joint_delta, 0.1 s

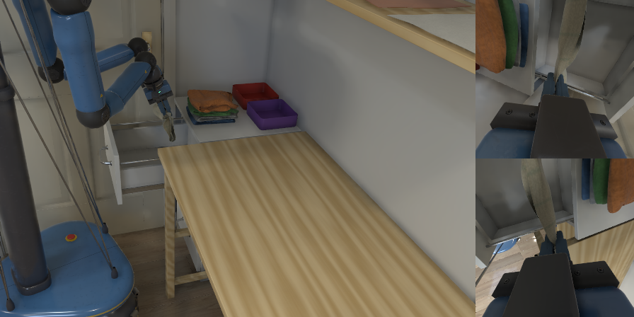R joints -33 2 106 -15 -95 -44, 457 -40 867, 33 -9 -94, 90 -26 34, 9. L joints -14 1 108 1 -89 -91, 498 106 869, 33 -9 -94, -91 25 -34, 6. Torso joints 710. Base. Camera -310 -1453 1665, 53 67 -52, 81 -59 7

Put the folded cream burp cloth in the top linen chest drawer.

R500502508500490498496 L499500508500491502499 T475
